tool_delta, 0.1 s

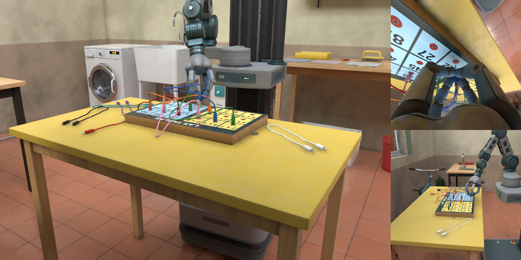R 21 271 1270, 8 90 -43, 82 -31 -49, 11, tips 0 -12 153, 9 0 152, 0 18 156, -17 0 156. Base. Camera 349, 0 31 95, 100 1 0

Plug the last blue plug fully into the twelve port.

R504498505500500500489t500503499i494500497m500486493r514500492 B500500500
